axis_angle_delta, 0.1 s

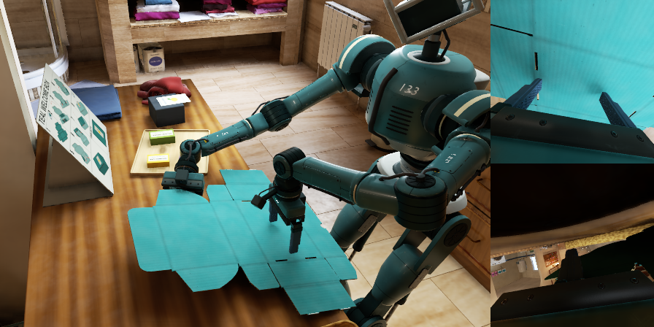R 681 -62 31, 40 85 -34, -90 43 0, 0. L 447 105 41, 0 0 -100, 1 -100 0, 110. Base. Camera 831 822 778, -30 -78 -55, -94 34 3

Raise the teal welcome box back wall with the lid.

right position: 0.0 0.0 0.0
left position: 0.6 0.2 -1.8; rotation: 0.12 -0.99 -0.04 0.3
base: 0.0 0.0 0.0
